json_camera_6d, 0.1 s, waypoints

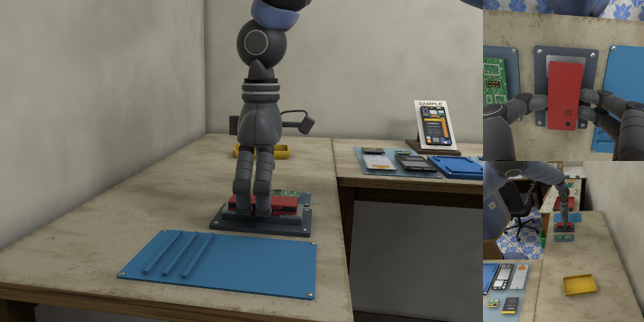R 29 78 671, -1 97 23, -19 22 -96, 46, tips 0 -35 159, 15 34 160, -15 34 160. Camera 251, 1 -97 -23
{"arm": {"position": [0.029, 0.078, 0.671], "rotation": [0.981, 0.050, -0.185, -0.192, 0.223, -0.956], "gripper": 0.046, "thumb": [0.000, -0.035, 0.159], "index": [0.015, 0.034, 0.160], "middle": [-0.015, 0.034, 0.160]}}

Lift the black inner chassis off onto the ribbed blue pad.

{"arm": {"position": [0.029, 0.078, 0.672], "rotation": [0.983, 0.050, -0.176, -0.183, 0.223, -0.957], "gripper": 0.046, "thumb": [0.000, -0.035, 0.159], "index": [0.015, 0.034, 0.160], "middle": [-0.015, 0.034, 0.160]}}
